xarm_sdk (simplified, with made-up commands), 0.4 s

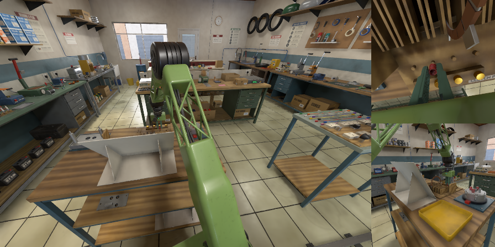R 885 46 39, 0 0 -100, 22 98 0, 17. Base. Head -22 32. Camera 23 161 623, 78 -31 -54, -37 -93 0
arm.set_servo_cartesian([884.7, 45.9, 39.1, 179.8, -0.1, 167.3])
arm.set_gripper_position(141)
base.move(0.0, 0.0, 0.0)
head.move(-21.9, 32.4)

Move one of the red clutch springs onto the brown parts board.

arm.set_servo_cartesian([884.2, 45.2, 30.3, 179.8, -0.1, 167.2])
arm.set_gripper_position(91)
base.move(0.0, -0.1, 0.0)
